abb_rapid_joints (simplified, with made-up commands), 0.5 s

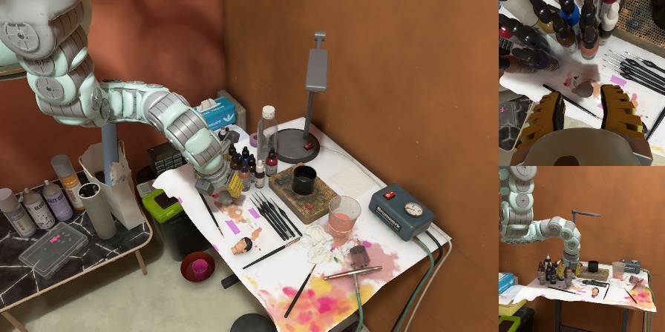R joints -41 -1 -32 36 -51 -39 67, 394 205 767, -13 34 -93, 94 35 0, 52. Torso joints 565. Camera 859 -178 1406, -50 52 -69, 71 70 0
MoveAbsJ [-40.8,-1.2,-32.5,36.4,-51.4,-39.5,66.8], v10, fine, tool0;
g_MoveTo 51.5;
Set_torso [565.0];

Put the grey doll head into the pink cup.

MoveAbsJ [-34.3,-2.7,-32.2,33.6,-45.2,-36.8,69.6], v80, fine, tool0;
g_MoveTo 50.2;
Set_torso [563.6];
